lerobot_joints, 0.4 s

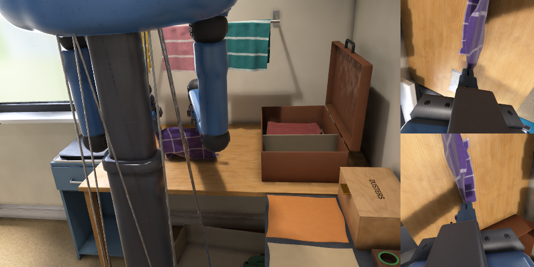R joints -21 -5 120 -2 -94 -71, 445 -83 940, 34 9 -93, 94 0 35, 2. L joints -17 -7 122 -1 -94 -74, 443 111 939, 35 -8 -93, -94 -1 -35, 2. Torso joints 749. Base. Camera -981 -388 1516, 90 19 -38, 17 -98 -8
{"right_j1.pos": -21.2, "right_j2.pos": -4.9, "right_j3.pos": 119.9, "right_j4.pos": -2.2, "right_j5.pos": -94.1, "right_j6.pos": -70.6, "right_grip.pos": 2, "left_j1.pos": -16.9, "left_j2.pos": -6.7, "left_j3.pos": 121.5, "left_j4.pos": -1.5, "left_j5.pos": -93.9, "left_j6.pos": -73.6, "left_grip.pos": 2, "t1.pos": 748.9, "forward.pos": 0.0, "left.pos": 0.0, "turn_left.pos": 0.0}

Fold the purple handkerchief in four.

{"right_j1.pos": -23.0, "right_j2.pos": -9.2, "right_j3.pos": 119.6, "right_j4.pos": -2.3, "right_j5.pos": -91.8, "right_j6.pos": -68.7, "right_grip.pos": 0, "left_j1.pos": -18.1, "left_j2.pos": -11.1, "left_j3.pos": 121.3, "left_j4.pos": -1.2, "left_j5.pos": -91.4, "left_j6.pos": -72.4, "left_grip.pos": 0, "t1.pos": 748.8, "forward.pos": 0.1, "left.pos": 0.1, "turn_left.pos": 0.0}
